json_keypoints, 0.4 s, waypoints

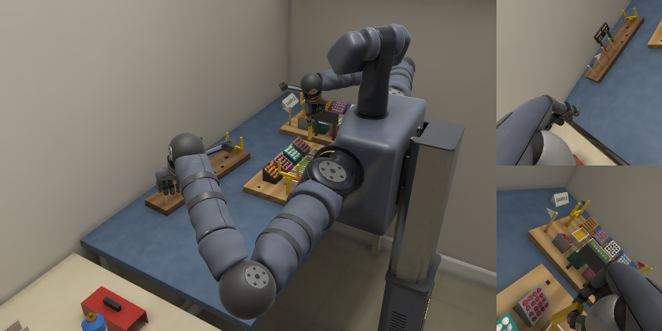R 417 -465 177, 0 0 -100, 24 -97 0, 0, tips 15 37 124, 16 58 126, 7 46 63, -10 42 56, -22 42 51. L 380 329 323, 0 0 -100, -87 50 0, 96, tips 15 9 124, 21 -103 125, 4 -103 125, -12 -104 122, -27 -99 105. Base. Camera -245 1009 976, 46 -71 -53, -85 -52 -3
{"right": {"points": [416.6, -466.0, 297.4, 414.2, -455.6, 177.4, 419.2, -475.3, 177.3], "thumb": [15.1, 36.6, 124.0], "index": [15.8, 58.1, 125.5], "middle": [6.7, 45.5, 62.8], "ring": [-9.9, 42.0, 56.0], "little": [-21.7, 41.9, 50.8]}, "left": {"points": [380.1, 329.4, 442.6, 329.9, 358.1, 322.5, 430.6, 300.4, 322.6], "thumb": [14.6, 9.5, 123.8], "index": [20.9, -103.2, 125.1], "middle": [4.2, -103.2, 125.2], "ring": [-12.2, -103.8, 121.5], "little": [-27.4, -99.0, 105.1]}, "base": [0.0, 0.0, 0.000]}

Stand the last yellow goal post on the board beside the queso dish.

{"right": {"points": [360.7, -527.5, 258.4, 360.7, -517.6, 138.4, 360.5, -537.6, 138.4], "thumb": [16.7, 50.6, 119.0], "index": [18.6, 44.5, 120.0], "middle": [6.7, 44.7, 63.5], "ring": [-10.4, 41.5, 56.6], "little": [-21.2, 41.5, 51.0]}, "left": {"points": [380.2, 329.5, 442.4, 330.0, 358.3, 322.3, 430.7, 300.6, 322.5], "thumb": [14.6, 9.6, 124.2], "index": [20.9, -103.1, 125.3], "middle": [4.2, -103.4, 125.2], "ring": [-12.2, -103.3, 121.5], "little": [-27.5, -101.9, 103.5]}}
